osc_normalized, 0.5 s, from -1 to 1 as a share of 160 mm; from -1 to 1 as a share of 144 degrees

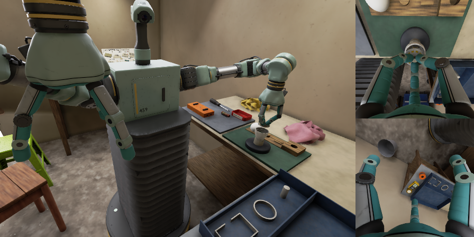R 443 -276 334, 0 0 -100, 0 100 0, 142, tips 0 -82 147, 71 41 147, -71 41 147. L 375 407 145, 0 1 -100, 87 49 0, 7, tips 0 11 146, 10 -6 146, -10 -6 146. Base. Camera 715 -288 489, -74 50 -46, 55 83 3

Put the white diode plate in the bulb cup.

[-0.001, 0.002, 0.001, 0.000, 0.000, 0.000, -1.00, 0.000, 0.000, 0.000, 0.000, 0.000, 0.000, 0.000, 0.000, 0.000, 0.000, -0.001, -0.023, -0.012, -0.001, 0.000, 1.00, 0.000, 0.000, 0.000, 0.000, 0.000, 0.000, 0.000, 0.000, 0.000, 0.000, 0.000, 0.000]
